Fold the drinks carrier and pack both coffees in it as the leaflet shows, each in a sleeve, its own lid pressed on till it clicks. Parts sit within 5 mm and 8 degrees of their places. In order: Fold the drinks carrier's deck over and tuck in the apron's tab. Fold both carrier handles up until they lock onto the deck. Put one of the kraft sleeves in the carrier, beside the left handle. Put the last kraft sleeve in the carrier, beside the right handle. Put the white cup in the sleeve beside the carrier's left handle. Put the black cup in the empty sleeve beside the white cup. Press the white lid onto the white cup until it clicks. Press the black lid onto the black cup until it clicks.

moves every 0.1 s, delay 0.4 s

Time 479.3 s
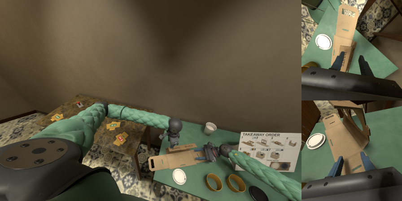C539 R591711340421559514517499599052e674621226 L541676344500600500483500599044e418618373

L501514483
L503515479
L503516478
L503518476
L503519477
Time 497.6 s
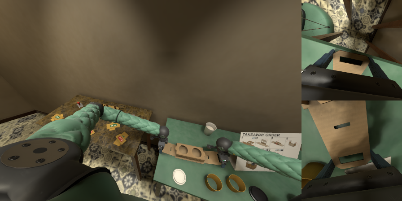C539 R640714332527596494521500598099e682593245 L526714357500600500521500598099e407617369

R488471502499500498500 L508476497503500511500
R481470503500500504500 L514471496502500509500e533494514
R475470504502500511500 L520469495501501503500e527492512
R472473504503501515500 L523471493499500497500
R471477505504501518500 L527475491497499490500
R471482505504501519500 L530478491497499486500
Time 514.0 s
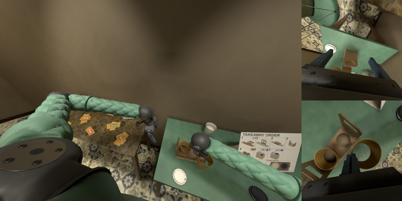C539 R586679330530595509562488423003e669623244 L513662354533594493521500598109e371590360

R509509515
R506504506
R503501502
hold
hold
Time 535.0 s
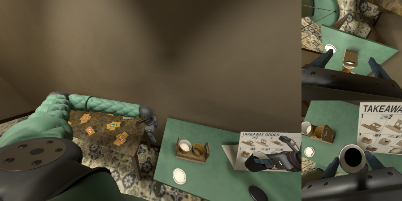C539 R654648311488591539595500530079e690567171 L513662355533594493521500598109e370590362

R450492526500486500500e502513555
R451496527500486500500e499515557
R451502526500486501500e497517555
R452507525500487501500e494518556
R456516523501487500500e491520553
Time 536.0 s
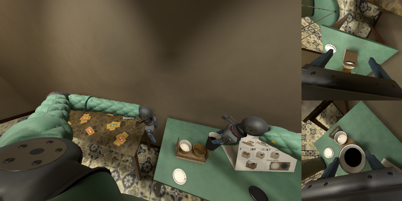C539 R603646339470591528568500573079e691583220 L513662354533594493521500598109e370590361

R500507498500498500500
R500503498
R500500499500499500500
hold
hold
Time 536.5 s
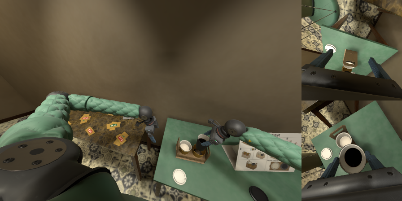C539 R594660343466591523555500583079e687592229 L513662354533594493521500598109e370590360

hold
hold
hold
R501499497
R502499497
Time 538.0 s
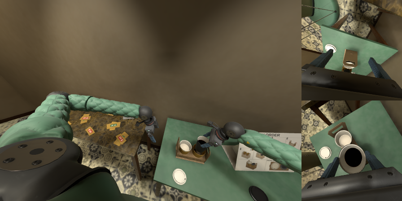C539 R595665343465591522554500584079e686594229 L513662354533594493521500598109e370590360

R500518498e495509506
R500513499
R500511498
R500510498
R501509499500500500516
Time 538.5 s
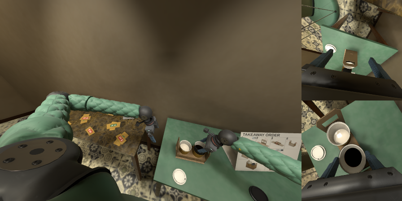C539 R595683343465591522554500584079e684601230 L513662354533594493521500598109e370590360

R501504499
R500502499
hold
hold
hold
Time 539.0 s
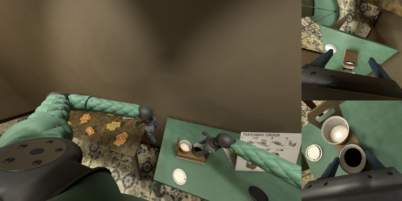C539 R595690343465591522554500584086e683603230 L513662354533594493521500598109e370590360

R500486498
R498472497
R493460492500499500500
R486458484
R476466475500498500500e504490498
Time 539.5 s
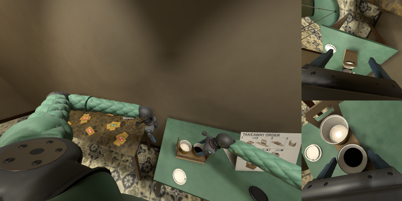C539 R595691343465591522554500584095e683604231 L513662354533594493521500598109e371590360

R468480466e501497498
R464498461499498500500e498508497
R464511461500498500500e495514498
R464522462500498500500
R467527465500498500500
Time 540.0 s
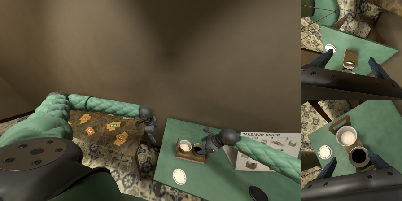C539 R589673337465591522552500585095e685597228 L513662354533594493521500598109e370590360

R469533467499498500500
R472536470500498500500
R475538473500498500500e489525499
R480538476500498500500e489522500
R487529485
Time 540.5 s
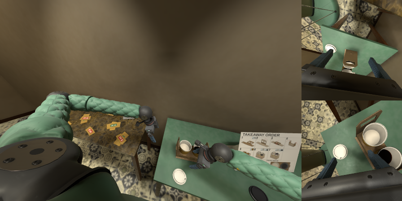C539 R570680317465591520549500587095e683605225 L513662355533594493521500598109e371590361

R492521490
R496511495
R499504497
hold
hold
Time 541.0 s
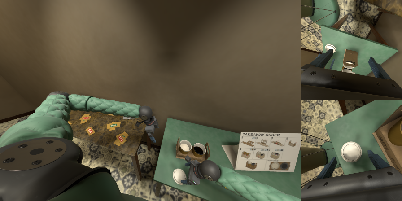C539 R559699305464592519547500588095e678618224 L513662355533594493521500598109e371590361

hold
hold
R501499499
hold
hold
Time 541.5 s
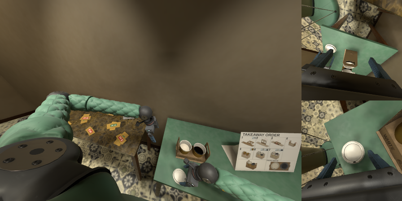C539 R557702304464592519547500588095e676620223 L513662355533594493521500598109e371590361

R500499499
hold
hold
R498506501
R495514502500499500500
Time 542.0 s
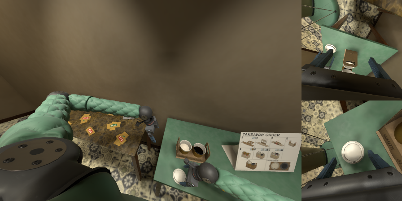C539 R558702304464592519547500588095e676620223 L513662355533594493521500598109e371590361

R492519503
R492520504
R493517503
R495512502
R497506500
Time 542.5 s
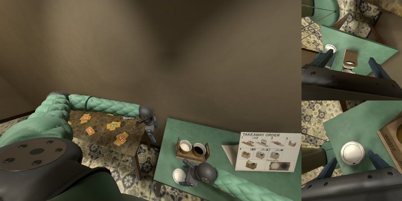C539 R557705305464592519546500589095e675622224 L513662355533594493521500598109e371590361

Re500498505
hold
R501498499500500501496
hold
hold
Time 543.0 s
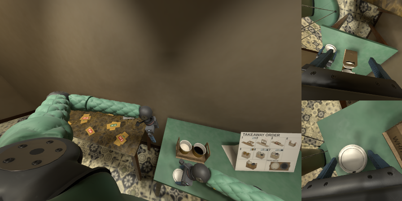C539 R553713307464592518546500589095e671627227 L513662355533594493521500598109e371590361

R500499499500500500496
hold
R500499499501500500496
hold
R500499498500500500496
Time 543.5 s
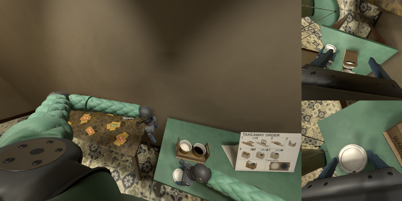C539 R553714307463591518546501589091e672627227 L513662355533594493521500598109e371590361

hold
R500499498500500500496
hold
hold
hold
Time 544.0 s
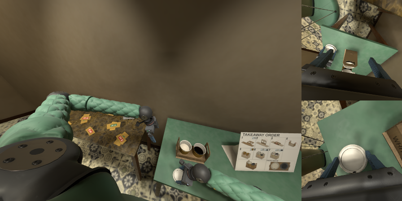C539 R553714307463591519546500589081e672627227 L513662355533594493521500598109e371590361

hold
R507491497
R514481496500502500500
R522471496500503500500
R527465497500504500500
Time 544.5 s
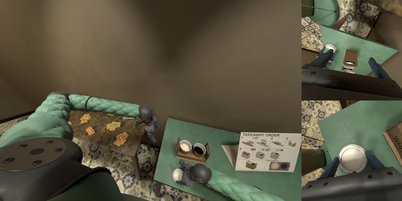C539 R553714307463591519546500589081e672627227 L513662355533594493521500598109e371590361

R530462501500504500500e518470488
R532461506500505500500e518468491
R531461511500505500500
R530462514500504500500
R529463519500504500500
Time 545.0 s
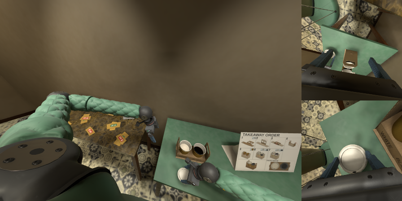C539 R562703305464591520549500587081e678619221 L513662355533594493521500598109e371590361

R526465524500505500500
R521470531500505500500
R514476538500504500500e500490526
R501487544500504500500e495499538
R489499544500505499500
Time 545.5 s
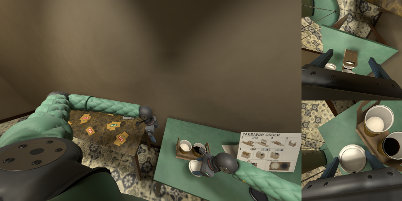C539 R578683313466591523557500582081e685603216 L513662355533594493521500598109e371590361

R480510538501505499500
R476514530501504500500
R480513518501503500500
R487508510
R493504504
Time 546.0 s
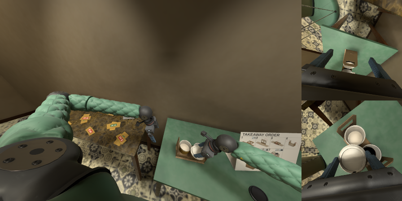C539 R582674333468592525563501577081e684601229 L513662355533594493521500598109e371590361

hold
R500500499
hold
hold
hold
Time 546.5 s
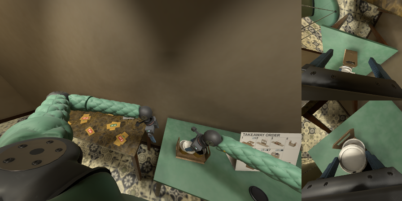C539 R573679343470591527567500574081e678609240 L513662354533594493521500598109e371590360

R496502505
R493505511e492504517
R491507512e491505519
R493506510500501500500
R496505506
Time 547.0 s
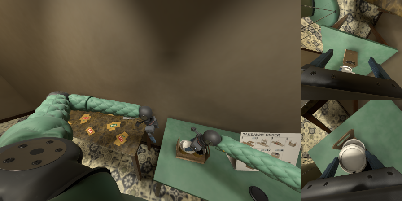C539 R573680344470591527567500574081e678609240 L513662354533594493521500598109e371590360

R499504501
R500504498
R500504498
R500503499
R500502499
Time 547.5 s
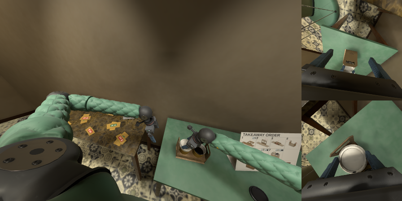C539 R569683349470591527567500574081e674611246 L513662354533594493521500598109e371590360

R500502499
hold
hold
R500507500
R499511500
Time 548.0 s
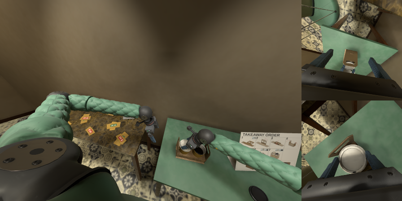C539 R569685349470591527567500574081e674613247 L513662354533594493521500598109e371590361

R499513500
R499515501500500500506
R499514501500500500500
hold
R499508500
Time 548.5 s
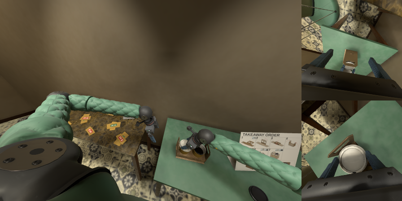C539 R569686350469591527567501574082e674613247 L513662355533594493521500598109e371590361

R500503499
R501499498
R501496498500500500510
R501495498500500500507
hold
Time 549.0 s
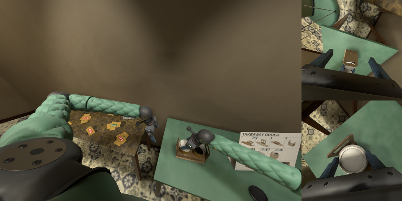C539 R569687351470591528567500574083e674614248 L514662355533594493521500598109e371590362

hold
hold
hold
hold
hold
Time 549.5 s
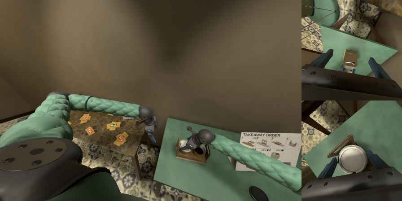C539 R569686349470591527567500574090e674613246 L513662354533594493521500598109e371590360

hold
hold
R501488498500501500500
R503476497500502500500e505489502
R511466491500506500500e511483493
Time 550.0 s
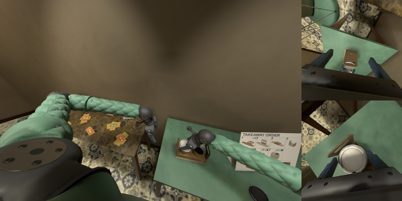C539 R569686349470591527567500574090e674613246 L513662354533594493521500598109e371590360

R521464484500510500500e515482481
R532470478500511500500e517483469
R539478473500512500500e518483461
R542488470500512500500e517485455
R543495469500512500503e514487453
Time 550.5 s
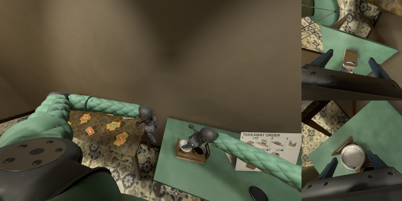C539 R572678348471591528570500571090e677609244 L513662354533594493521500598109e371590360

R544499469500513500500e512486452
R544502469500513500500e510485453
R543504470500512500500e507486454
R543506470500512500500e504486457
R542508470500512500500e503485458
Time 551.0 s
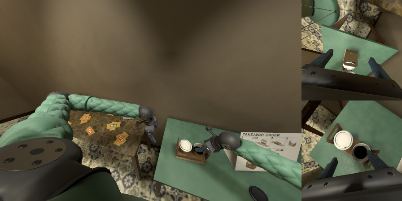C539 R591668335478591534584500554090e686600222 L513662354533594493521500598109e371590361

R542510470500512500500e502485459
R543512470500512500500e500485461
R542513470500512499503e499485465
R542514470500512499500
R541515471500512500500
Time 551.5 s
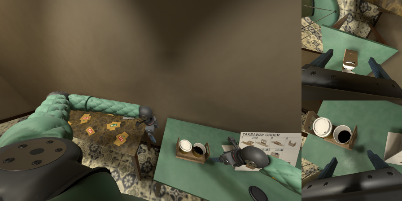C539 R615671319486591538594500533093e690591196 L513662355533594493521500598109e370590361

R541517471500513500500
R540517471500513500503
R538518472500512500503
R538520472500512499500
R538523472500512499500
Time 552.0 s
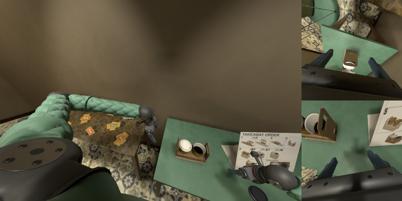C539 R640680303496591541600500509093e688581171 L513662355533594493521500598109e371590361

R537524472500512500500
R534524475500512500500
R530525478500511499500
R520520485500508499500
R513514490500505500500
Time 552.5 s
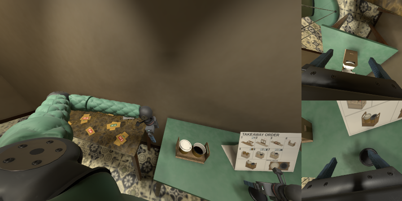C539 R660690289505591541599500488096e687576162 L513662355533594493521500598109e371590362

R505506495500503500500
R502502497
hold
hold
hold
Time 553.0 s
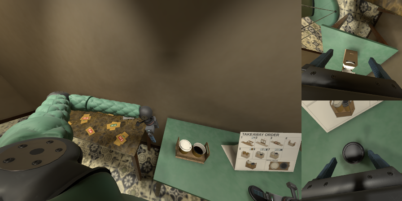C539 R673702280511591540596501472096e685576159 L513662355533594493521500598109e370590362

hold
R498498500e502501506
R497498500
hold
R497498500
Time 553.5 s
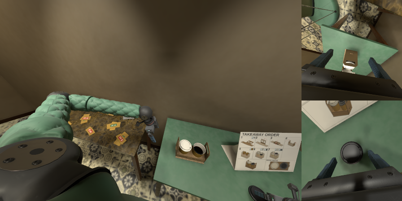C539 R674703279512591539595500470096e685576159 L513662355533594493521500598109e370590362

R498498500
hold
R499499500
R499504502
R500511505
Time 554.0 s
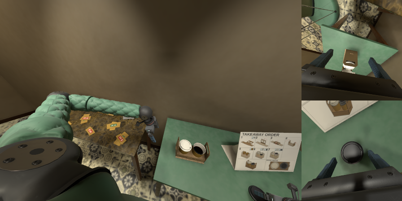C539 R674703279512591539595500470096e686575159 L513662355533594493521500598109e370590362

R500517508
R501520510
R500516507
R499512505
R499505502500500499500
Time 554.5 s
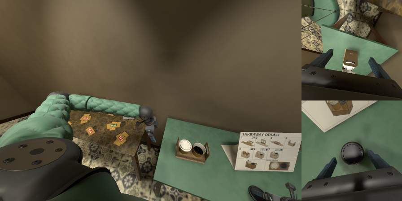C539 R674705281512591539595500470096e686577161 L513662355533594493521500598109e371590362

R499501501
hold
R499498500500500500496
hold
R499498499500500500496
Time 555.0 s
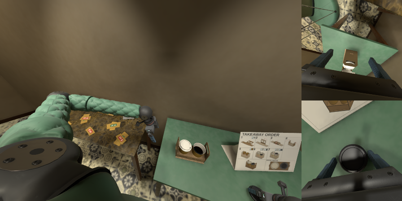C539 R674714284512591539595500470096e686584166 L513662355533594493521500598109e370590361

hold
R498499499500500500496
hold
R499498500500500500496
hold
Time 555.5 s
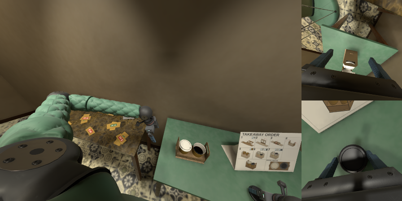C539 R675714284512591539595500470087e686584166 L513662355533594493521500598109e370590362

R499498500500500500496
hold
hold
hold
R496487501500497499500
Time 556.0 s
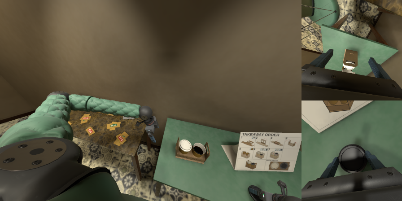C539 R675714284512591539595500470081e686584166 L513662355533594493521500598109e370590362

R493474503500494499500
R488463508500491500500
R481459513500488500500
R474456519500486500500
R470460522500486500500e504495510
R467464525500486500500e505499515
